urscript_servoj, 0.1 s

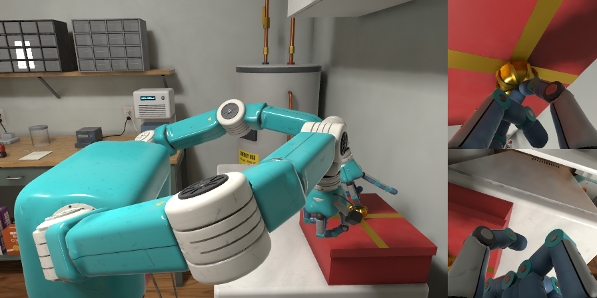R joints 109 57 -82 91 110 -82 -94, 516 -163 176, 14 14 -98, -87 49 -5, 0, tips 0 -3 114, 10 0 60, 0 3 65, -10 0 60. L joints 119 19 -116 40 -48 61 108, 670 34 146, 38 -14 -91, 33 94 -1, 0, tips 0 5 122, -17 0 79, 0 -5 122, -93 0 112. Torso joints 347. Base. Camera 317 -703 529, -1 96 -29, 100 1 -2
servoj([1.9051, 0.9965, -1.4294, 1.5863, 1.9242, -1.4329, -1.6459]) # right
rq_move(255) # right
set_thumb([0.000, -0.003, 0.114]) # right
set_index([0.010, 0.000, 0.060]) # right
set_middle([0.000, 0.003, 0.065]) # right
set_ring([-0.010, 0.000, 0.060]) # right
servoj([2.0757, 0.3239, -2.0311, 0.7040, -0.8318, 1.0665, 1.8832]) # left
rq_move(255) # left
set_thumb([0.000, 0.005, 0.122]) # left
set_index([-0.017, 0.000, 0.079]) # left
set_middle([0.000, -0.005, 0.122]) # left
set_ring([-0.093, 0.000, 0.112]) # left
set_torso([0.347])
set_base([0.000, 0.000, 0.0000])

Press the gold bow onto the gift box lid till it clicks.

servoj([1.9052, 0.9946, -1.4296, 1.5826, 1.9245, -1.4338, -1.6477]) # right
rq_move(254) # right
set_index([0.013, 0.000, 0.023]) # right
set_middle([0.000, 0.007, 0.014]) # right
set_ring([-0.013, 0.000, 0.020]) # right
servoj([2.0642, 0.3152, -2.0316, 0.6922, -0.8319, 1.0676, 1.8782]) # left
set_thumb([0.000, 0.000, 0.116]) # left
set_middle([0.000, -0.002, 0.120]) # left
set_ring([-0.095, 0.000, 0.110]) # left
set_base([0.000, 0.000, -0.0004])
